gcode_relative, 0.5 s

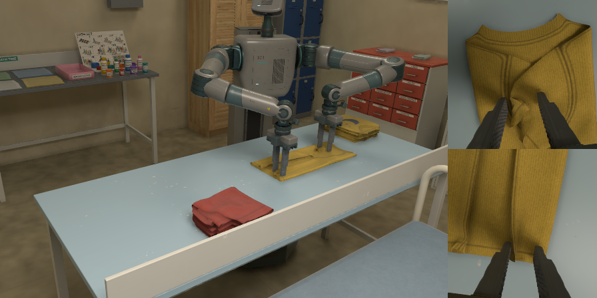R 656 -151 29, 1 0 -100, 94 34 1, 34. L 467 157 31, 0 0 -100, 94 34 0, 46. Base. Camera 2082 -823 779, -88 27 -39, 28 96 3

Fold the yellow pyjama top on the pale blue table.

T1 G91 G1 X-18.5 Y-6.8 Z0.0
T2 G91 G1 X-22.3 Y-8.5 Z5.0
